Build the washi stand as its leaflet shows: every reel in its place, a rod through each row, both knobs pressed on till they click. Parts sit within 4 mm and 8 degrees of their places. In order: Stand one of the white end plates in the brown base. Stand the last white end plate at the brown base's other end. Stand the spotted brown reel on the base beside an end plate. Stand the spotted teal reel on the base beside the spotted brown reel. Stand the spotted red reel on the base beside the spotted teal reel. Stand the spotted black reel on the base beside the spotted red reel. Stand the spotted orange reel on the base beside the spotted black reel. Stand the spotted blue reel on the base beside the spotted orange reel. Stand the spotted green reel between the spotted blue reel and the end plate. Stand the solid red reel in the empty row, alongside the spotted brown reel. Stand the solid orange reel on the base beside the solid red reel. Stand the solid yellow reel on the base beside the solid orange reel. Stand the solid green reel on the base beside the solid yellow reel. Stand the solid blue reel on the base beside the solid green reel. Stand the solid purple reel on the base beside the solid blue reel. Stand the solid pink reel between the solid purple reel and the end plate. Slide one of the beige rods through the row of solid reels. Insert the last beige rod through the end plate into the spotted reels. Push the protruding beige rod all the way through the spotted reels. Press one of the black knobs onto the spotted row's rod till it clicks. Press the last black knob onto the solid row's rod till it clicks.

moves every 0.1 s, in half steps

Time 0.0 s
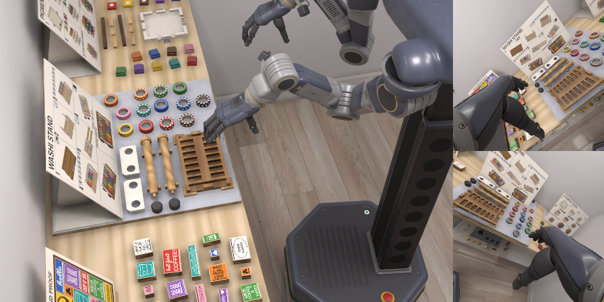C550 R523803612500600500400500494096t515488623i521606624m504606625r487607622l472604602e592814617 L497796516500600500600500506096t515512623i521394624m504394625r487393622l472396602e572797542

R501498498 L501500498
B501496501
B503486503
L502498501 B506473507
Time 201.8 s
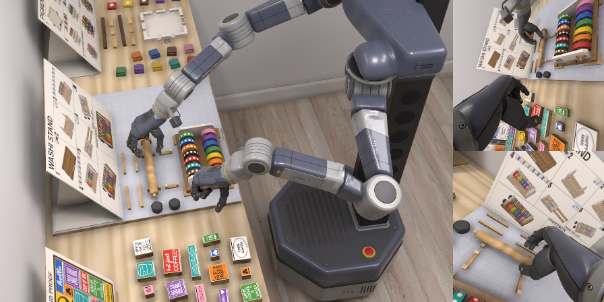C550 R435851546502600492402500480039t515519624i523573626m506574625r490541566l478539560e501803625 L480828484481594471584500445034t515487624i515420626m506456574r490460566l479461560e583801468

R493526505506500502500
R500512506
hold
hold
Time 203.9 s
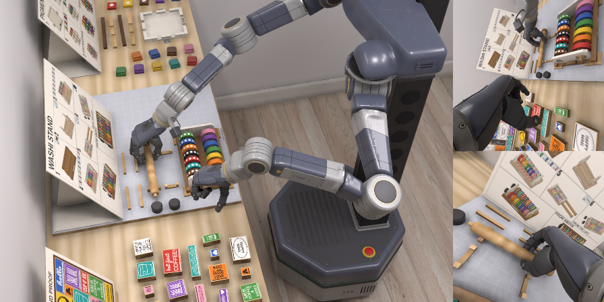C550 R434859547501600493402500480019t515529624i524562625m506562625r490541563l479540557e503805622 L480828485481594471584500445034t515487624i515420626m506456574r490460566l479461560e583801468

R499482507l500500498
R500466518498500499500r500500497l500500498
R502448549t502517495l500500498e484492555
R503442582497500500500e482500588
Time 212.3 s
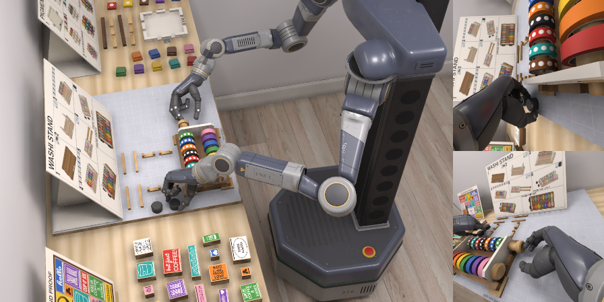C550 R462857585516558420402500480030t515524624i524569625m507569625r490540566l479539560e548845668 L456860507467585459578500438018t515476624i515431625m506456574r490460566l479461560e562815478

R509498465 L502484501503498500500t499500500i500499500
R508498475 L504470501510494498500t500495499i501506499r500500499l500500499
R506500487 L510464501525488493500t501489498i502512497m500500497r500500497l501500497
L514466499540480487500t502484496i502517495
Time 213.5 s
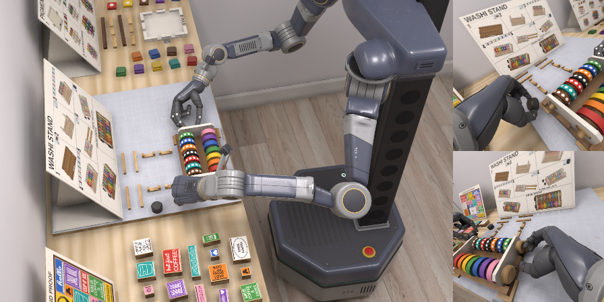C550 R464857579516558420402500480030t515524624i524569625m507569625r490540566l479539560e546845667 L466851509494591542599512489015t515475624i516434625m507456566r491460558l479460553e571821480

L524508500557472483500e527536524
L524512500557472483500m500499498r499499499l500499499e527538526
L523516501553474485500e528536529
L520518501546478487500e523532531
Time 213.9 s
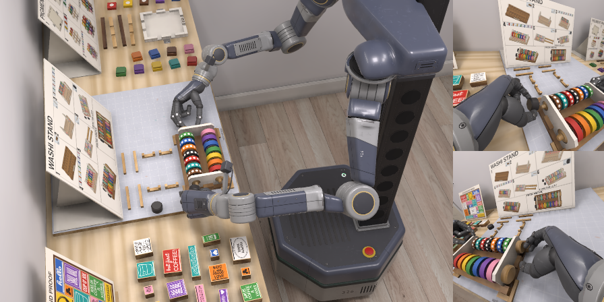C550 R464857579516558420402500480030t515524624i524569625m507569625r490540566l479539560e546845667 L471853510491566575599499513015t516475624i515434625m507455563r490459557l478459551e578830486

L514518502532486491500r500498499l500499499e516524524
L509518502518492494500e508516515
L504510501507496498500
hold
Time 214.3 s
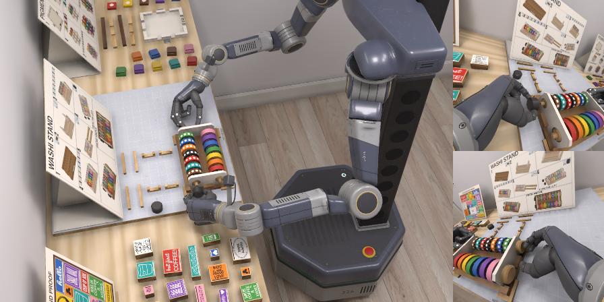C550 R464857579516558420402500480030t515524624i524569625m507569625r490540566l479539560e546845667 L472856511488553584598491520015t515475624i515434625m507455563r490457556l478458551e580834490

L502498501500500500500
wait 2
L501498511
L501498520499498502500
R502498501500498500500 L500498518
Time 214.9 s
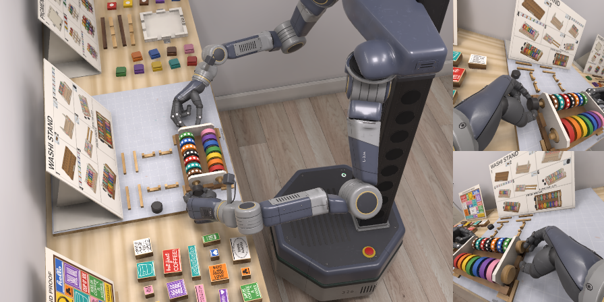C550 R464857579516558420402500480030t515524624i524569625m507569625r490540566l479539560e546845667 L472856513487553584597492521015t515475624i515434625m507455563r490457556l478458551e581834491

L499498513
L501500511
L501500511
L499498513
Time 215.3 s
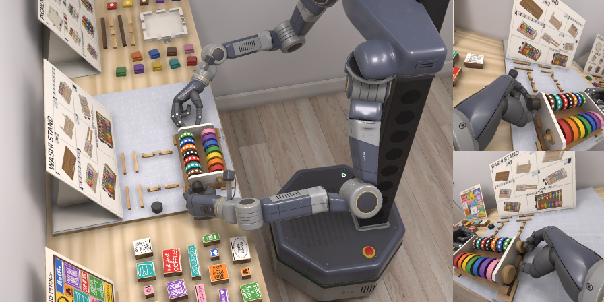C550 R464857579517558420402500479030t515524624i524569625m507569625r490540566l479539560e546844667 L472857515487553584597492521015t515475624i515434625m507455563r490457556l478458551e581835491

L499498513
L501498508
hold
R503500503
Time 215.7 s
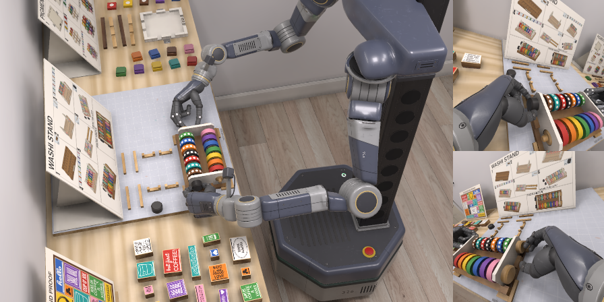C550 R464857579517558420402500480030t515524624i524569625m507569625r490540566l479539560e546844667 L471856517486553584597492521015t515475624i515434625m507455563r490457556l478458551e581835492

hold
R502498501
hold
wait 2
Lt501491498i501508498
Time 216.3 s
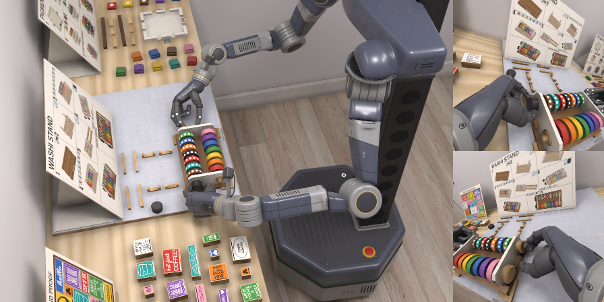C550 R464857579517558420402500479030t515524624i524569625m507569625r490540566l479539560e546844667 L471856517486553584597492521015t515475624i515433625m507455563r490457556l478458551e581835492

Lt499500500i500501500
Lt500502500i500499500
Lt500503500i500498500
Lt500503500i500497500
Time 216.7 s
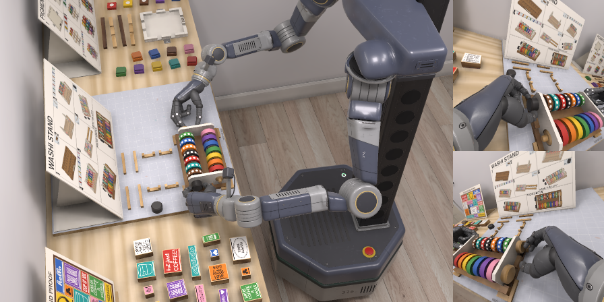C550 R464857579517558420402500479030t515524624i524569625m507569625r490540566l479539560e546844667 L471856517486553584597492521020t515477624i515431626m507455563r490457556l478458551e581835492

Lt500505500i500494500m500501503r500501502l500501501
Lt500504500m500501507r500503504l501503503
Lt500502500m500502507r500501505l500501504
Lm500500506r500501503l500501503
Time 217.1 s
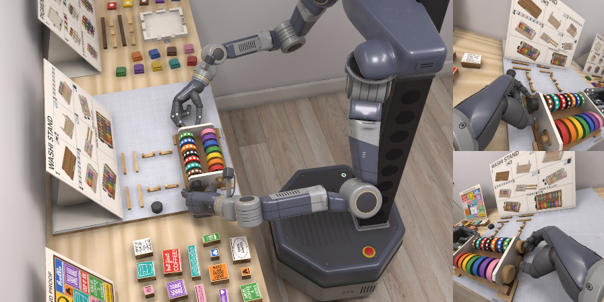C550 R464857579517558420402500479030t515524624i524569625m507569625r490540566l479539560e546844667 L471856517486553584597492521025t515481624i515426626m507457570r490459560l478460554e581835492

Lm500500505r500500502l501501506
L501498498r500500502
L504498493r500500502
L505498485r500500502
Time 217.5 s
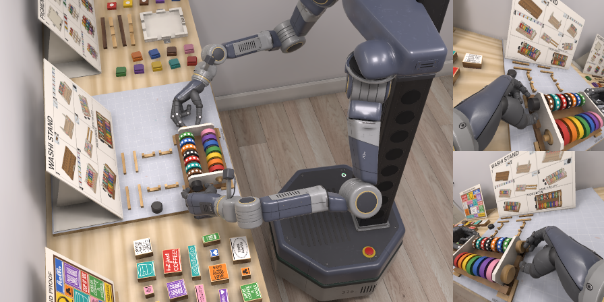C550 R464857579517558420402500479030t515524624i524569625m507569625r490540566l479539560e546844667 L472856516487553584597492521025t515481624i515425626m507457574r490459563l479461559e581835492

L507498480r500500502l500500501
L519496484r500500502
L534494495r500500502e529504504
L537496506e532506509
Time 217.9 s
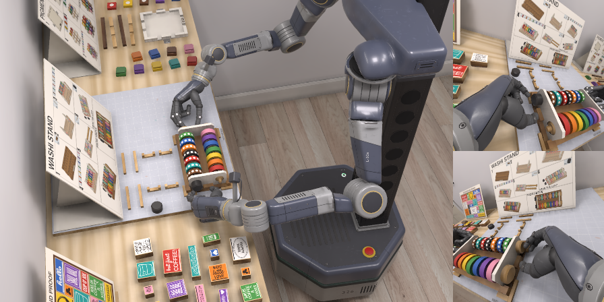C550 R464857579517558420402500479030t515524624i524569625m507569625r490540566l479539560e546845667 L477856513486553584597492521025t515481624i515425626m507457574r490459565l479461560e584835492

L528496511r500501501e522506511
R503500497 L514498517e511506509
R505500491 L504498520e503506505
R507500485 L502500523e500504506
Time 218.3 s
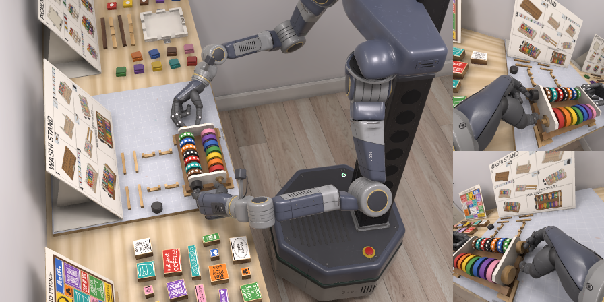C550 R463857579516558420402500480029t515524624i523567625m507569625r490540566l479539560e546844667 L479855515485553583597492522025t515481624i514425625m507457574r490460566l479461560e588837494

R513500479 L501500530e499504504
R517500475498498499500i501503501 L500500534
R518502470i502505501 L500502537
R519502469i502506502 L501502538
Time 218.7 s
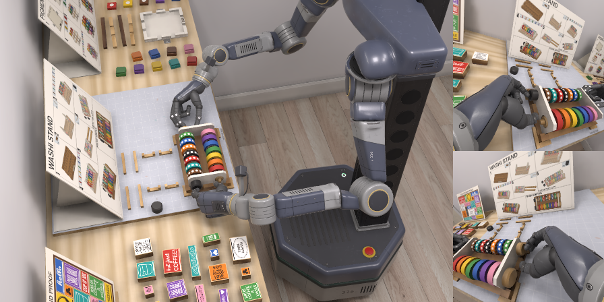C550 R463856578514558420401499483027t515524624i522564623m507569625r490540566l479539560e546845666 L479855516483554582596492525026t515481624i514424625m507457574r490460566l479461560e589838495

Ri503508503 Li502501501
R517504478i503510503 L502504531i503502501
R513504488i504511504 L501502520506510500500
R511504496i504512503 L502502510i503503501
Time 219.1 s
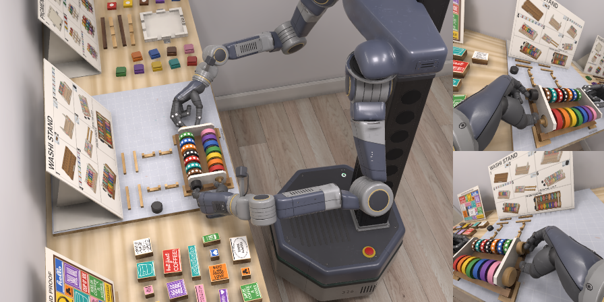C550 R463856578515557419402499482029t515524624i522568625m507569625r490540566l479539560e546845666 L479855515483553583597492524026t515481624i514424625m507457574r490460566l479461560e589838495

R506502502i505510503 L501502498
R502502507 L498502493i503503500
R499500513 L492500491
R499500513i501500500 L481500491
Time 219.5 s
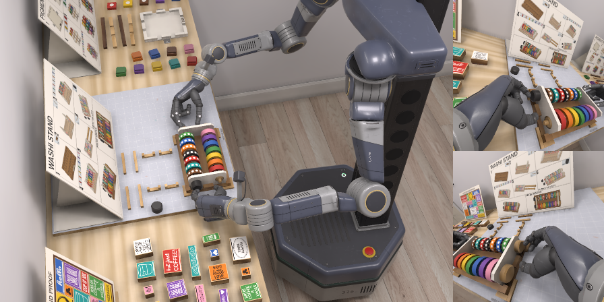C550 R463857580516557420402500480034t515524624i527577627m507569625r490540566l479539560e547845667 L478856513486552584597491521024t515481624i517427626m507457574r490460566l479461560e587837493

R499498513i498494498 L468502494i498499500
R499498510i497493498 L468502504i498498500
L481500518e484494494
L492498525
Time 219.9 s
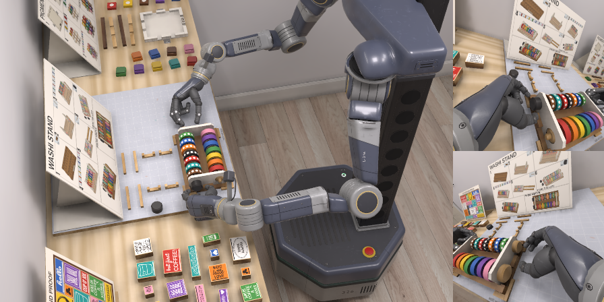C550 R463857582516557420402500480030t515524624i524570625m507569625r490540566l479539560e547845667 L472856515487552584597491521025t515481624i515425626m507457574r490460566l479461560e581835491

L499498520
L501498514
hold
hold
hold
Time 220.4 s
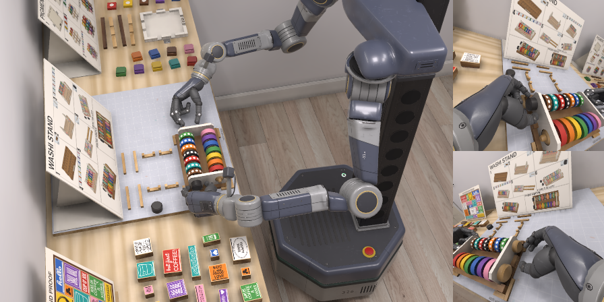C550 R463857582517557420402500480030t515524624i524570625m507569625r490540566l479539560e547845667 L472856517486552584597492521025t515481624i515425626m507457574r490460566l479461560e581835492

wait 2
Lt500495500i500505500
L500500500
L500500500497500500500t500495500i500505500
Lt500496500i500506500
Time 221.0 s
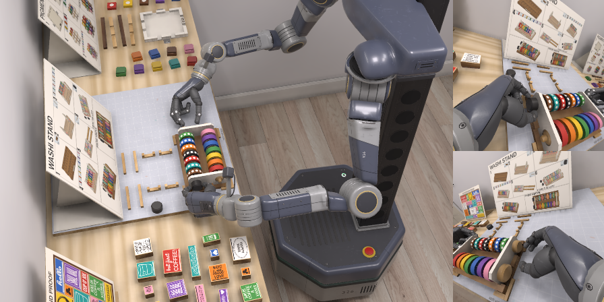C550 R463857582517557420402500480030t515524624i524570625m507569625r490540566l479539560e547845667 L471856517486553584597492521018t515476624i515430626m507457574r490460566l479461560e581835492

Lt500496500i500506500
L503498500t500499500i500502500
Lt501493499i501507498r500500499l500500499
Lt501487497i502513496m500500497r500500497l501500497
L503498497t501483495i502517494
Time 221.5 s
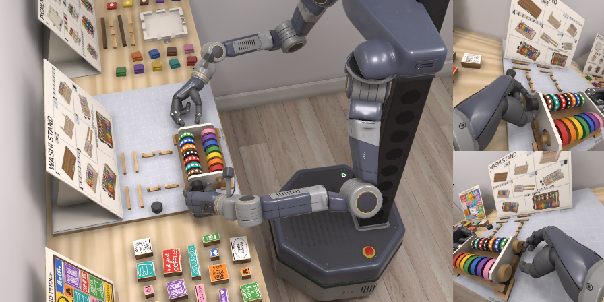C550 R463857582517557420402500480030t515524624i524570625m507569625r490540566l479539560e547845667 L472856517486553583597492521015t515475625i516433625m507457572r490460564l479461558e581835492

L502498494t501483495i502516495m500500497r500500497l501499497
L502498491t501482495i502517495m500500497r500500497l501500497
L504498490m500500497
Lm500500497r500500497l500500498
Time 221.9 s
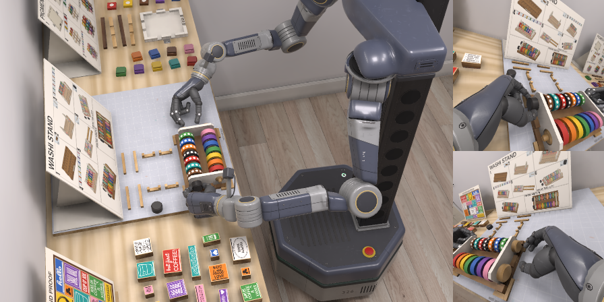C550 R463857582517557420402500480030t515524624i524570625m507569625r490540566l479539560e547845667 L472856517487553584597492521015t516474624i515433625m507457568r490460561l480461555e581835492

hold
Lm500500497r500499497l500500498
hold
Li502518495m500500497l500499498
hold
Lt500483495m500499498r499499499
hold
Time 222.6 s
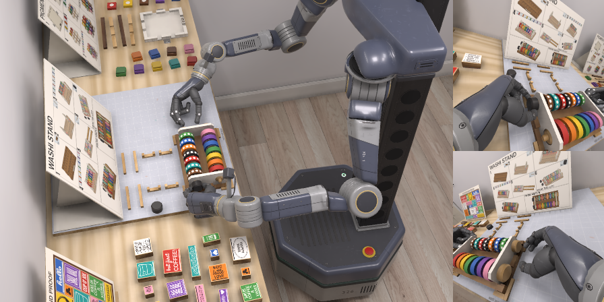C550 R463857582517557420402500480030t515524624i524570625m507569625r490540566l479539560e547845667 L472856516487553584597492521015t516474624i515433625m507456563r490459557l479460552e581835492

Lt500487497i502513497l500499499
L501498496t500496499i501505499r501500500l500499500
L500498500t500501500i500499500m500501501l500501500
L500498503t500502500i500498500l500501501
L500498506t500503500i500497500
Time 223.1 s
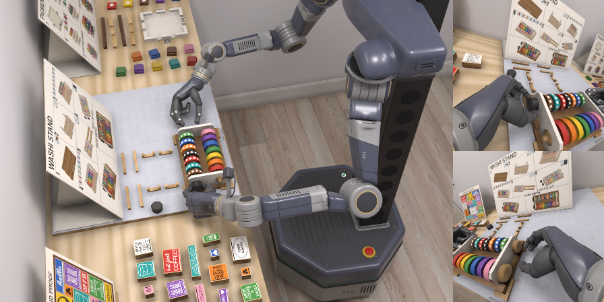C550 R463857581517557420402500480030t515524624i524570625m507569625r490540566l479539560e547845667 L472856517486553583597492521018t516476625i515431626m507456564r491459557l478460552e581835492

Lt500504500i500496500
L502498504t500509500i500491500m500500505r499501504l501501502
Lt499507500m500500506l501501505
Lm499500506r499499505
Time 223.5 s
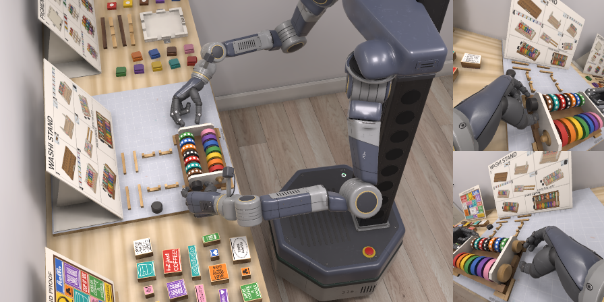C550 R463857581517557420402500480030t515524624i524570625m507569625r490540566l479539560e547845667 L471856517486553583597492521029t516483625i515423626m507457568r490460560l479461554e581835492

Lm499500505r500500505
Lm500500504r500500504l500500502
Lm500500503r500501503l500500502
hold
